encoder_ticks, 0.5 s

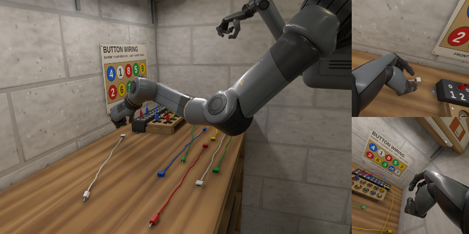R joints 18 54 19 135 52 -97 29, 511 -345 1268, 27 0 -96, 96 1 27, 8, tips 17 29 108, 25 64 109, 6 44 75, -13 40 67. L joints 34 22 -28 75 18 -52 88, 747 138 947, 29 -60 -74, -79 -59 17, 11, tips 17 -27 124, 25 -65 125, 6 -44 75, -13 -40 67. Torso joints 743. Base. Camera 73 851 1226, 50 -82 -27, -86 -52 -2
2251,2667,2260,3582,2638,945,2384,8,17,29,108,25,64,109,6,44,75,-13,40,67,2432,2298,1726,2899,2248,1461,3052,11,17,-27,124,25,-65,125,6,-44,75,-13,-40,67,743,0,0,2048

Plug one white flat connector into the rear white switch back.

2251,2667,2261,3582,2638,945,2384,9,17,28,108,25,64,109,6,44,75,-13,40,67,2470,2258,1711,2751,2242,1558,3041,12,17,-26,124,26,-66,126,6,-44,74,-13,-40,66,743,0,0,2048
